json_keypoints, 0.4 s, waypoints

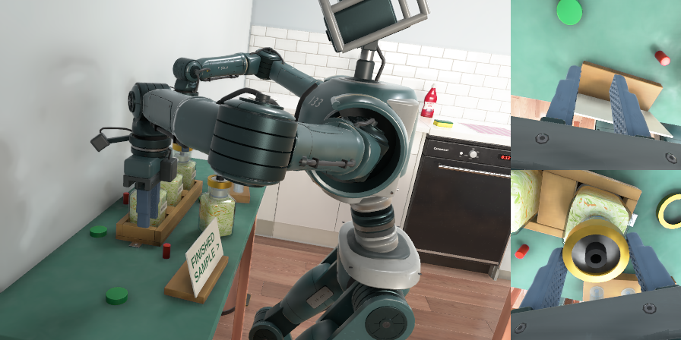R 471 -188 163, 0 -1 -100, 49 -87 1, 58. L 393 273 151, 0 0 -100, 0 -100 0, 30. Base. Camera 145 936 485, 9 -95 -31, -98 -13 11
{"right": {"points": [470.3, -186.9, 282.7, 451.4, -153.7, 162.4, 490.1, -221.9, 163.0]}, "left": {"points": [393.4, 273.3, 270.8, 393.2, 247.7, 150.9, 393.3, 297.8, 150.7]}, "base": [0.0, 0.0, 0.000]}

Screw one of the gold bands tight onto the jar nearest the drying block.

{"right": {"points": [470.8, -187.2, 275.9, 469.9, -152.4, 155.8, 471.8, -223.1, 156.1]}, "left": {"points": [393.4, 273.2, 270.9, 393.3, 247.6, 151.0, 393.4, 297.7, 150.8]}, "base": [-0.2, -0.2, 0.000]}
